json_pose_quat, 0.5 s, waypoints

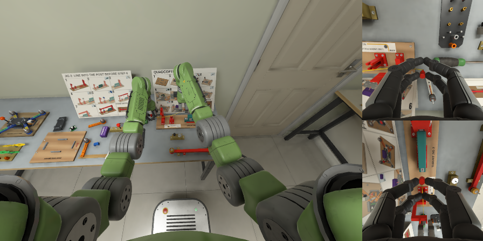R 638 -29 141, 0 0 -100, -100 -2 0, 9, tips 18 -14 146, 18 11 146, -18 4 146, -18 -7 146. L 627 177 82, 0 0 -100, -1 100 0, 0, tips 18 8 146, 18 -5 146, -18 -13 146, -18 14 146. Base. Head -2 54. Camera 109 -1 747, 59 -2 -81, -3 -100 0
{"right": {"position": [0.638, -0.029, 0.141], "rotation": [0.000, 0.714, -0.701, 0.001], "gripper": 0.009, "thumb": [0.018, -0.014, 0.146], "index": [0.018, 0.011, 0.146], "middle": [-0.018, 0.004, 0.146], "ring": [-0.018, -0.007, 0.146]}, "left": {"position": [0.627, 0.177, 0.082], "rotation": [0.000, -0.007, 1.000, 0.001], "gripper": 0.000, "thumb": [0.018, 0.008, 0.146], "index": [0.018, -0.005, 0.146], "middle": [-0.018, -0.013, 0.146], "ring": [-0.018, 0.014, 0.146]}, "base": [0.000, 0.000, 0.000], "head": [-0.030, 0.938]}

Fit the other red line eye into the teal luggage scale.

{"right": {"position": [0.637, -0.031, 0.131], "gripper": 0.000, "thumb": [0.018, -0.005, 0.143], "index": [0.018, -0.001, 0.141], "middle": [-0.018, -0.009, 0.140], "ring": [-0.018, 0.005, 0.140]}, "left": {"position": [0.627, 0.178, 0.082], "thumb": [0.018, 0.005, 0.145], "index": [0.018, -0.001, 0.144], "middle": [-0.018, -0.008, 0.145], "ring": [-0.018, 0.009, 0.144]}}
